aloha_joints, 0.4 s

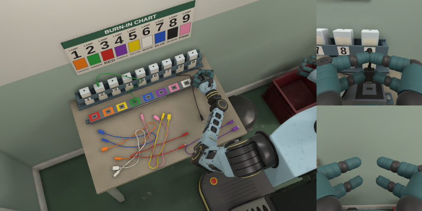R joints -46 19 18 125 -14 4 130, 421 -362 976, 100 0 -9, 0 -100 0, 22, tips 19 -19 109, 19 19 109, -19 19 109, -19 -19 109. L joints 15 15 -52 74 96 45 23, 593 96 890, 100 0 -1, 0 -100 2, 0, tips 19 5 106, 19 -5 107, -19 -13 108, -19 13 108. Torso joints 772. Base. Camera -33 547 2125, 39 -14 -91, -37 -93 -1
[0.266, 0.260, -0.901, 1.299, 1.681, 0.794, 0.408, 0.00, 0.019, 0.005, 0.106, 0.019, -0.005, 0.107, -0.019, -0.013, 0.108, -0.019, 0.013, 0.108, -0.809, 0.336, 0.307, 2.176, -0.252, 0.071, 2.269, 0.20, 0.019, -0.019, 0.109, 0.019, 0.019, 0.109, -0.019, 0.019, 0.109, -0.019, -0.019, 0.109, 0.772, 0.000, 0.000, 0.000]

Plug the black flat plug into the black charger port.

[0.229, 0.252, -0.842, 1.369, 1.877, 0.731, 0.180, 0.00, 0.019, -0.007, 0.095, 0.019, 0.014, 0.088, -0.019, 0.007, 0.088, -0.019, -0.007, 0.088, -0.808, 0.337, 0.307, 2.175, -0.252, 0.070, 2.269, 0.20, 0.019, -0.019, 0.109, 0.019, 0.019, 0.109, -0.019, 0.019, 0.110, -0.019, -0.019, 0.109, 0.771, 0.000, 0.000, 0.000]
